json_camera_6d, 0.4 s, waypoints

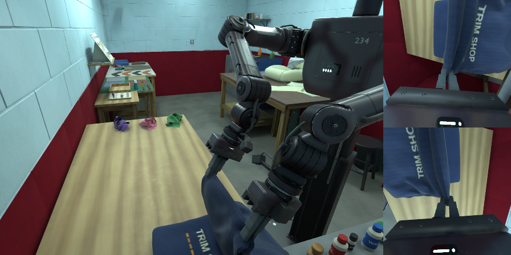R 62 143 669, -45 86 24, -85 -33 -42, 8. L 126 236 470, -45 86 24, 85 32 42, 6. Base. Camera 1463, 0 -91 -42
{"right": {"position": [0.062, 0.143, 0.669], "rotation": [0.282, 0.394, -0.875, -0.847, -0.325, -0.420], "gripper": 0.008}, "left": {"position": [0.126, 0.236, 0.470], "rotation": [-0.280, -0.391, 0.877, 0.850, 0.324, 0.415], "gripper": 0.006}, "base": [0.000, 0.000, 0.000]}

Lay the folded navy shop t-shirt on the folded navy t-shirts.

{"right": {"position": [0.062, 0.143, 0.669], "rotation": [0.281, 0.394, -0.875, -0.848, -0.326, -0.419], "gripper": 0.008}, "left": {"position": [0.127, 0.237, 0.469], "rotation": [-0.279, -0.391, 0.877, 0.851, 0.323, 0.415], "gripper": 0.002}, "base": [0.000, 0.000, 0.000]}
